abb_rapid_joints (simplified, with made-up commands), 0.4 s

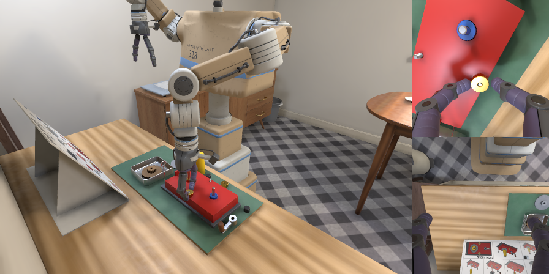R joints 143 21 -103 120 -70 45 101, 288 -153 338, 0 0 -100, 0 100 0, 126, tips 0 -74 146, 0 74 147. L joints 92 31 -112 67 -71 9 -23, 470 337 65, 0 0 -100, 87 50 0, 26, tips 0 23 146, 0 -20 146. Torso joints 504. Base. Camera 801 765 522, -60 -65 -47, -73 68 0
T_ROB_R: MoveAbsJ [142.9,21.0,-103.3,119.6,-69.5,44.6,101.2], v10, fine, tool0;
T_ROB_R: g_MoveTo 126.1;
T_ROB_R: Set_thumb [0.0,-74.4,146.1];
T_ROB_R: Set_index [0.0,73.7,146.7];
T_ROB_L: MoveAbsJ [92.3,31.2,-111.7,66.8,-71.0,8.9,-23.2], v10, fine, tool0;
T_ROB_L: g_MoveTo 26.1;
T_ROB_L: Set_thumb [0.0,22.7,146.0];
T_ROB_L: Set_index [0.0,-20.1,146.1];
Set_torso [503.9];
Set_base [0.0,0.0,0.0];

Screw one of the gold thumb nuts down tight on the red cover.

T_ROB_R: MoveAbsJ [142.9,21.0,-103.2,119.7,-69.5,44.6,101.3], v10, fine, tool0;
T_ROB_R: Set_index [0.0,73.6,146.8];
T_ROB_L: MoveAbsJ [92.4,31.2,-111.7,66.9,-71.0,8.9,-23.3], v10, fine, tool0;
T_ROB_L: g_MoveTo 2.8;
T_ROB_L: Set_thumb [0.0,-5.0,134.9];
T_ROB_L: Set_index [0.0,13.0,130.3];
Set_base [0.1,0.0,0.0];
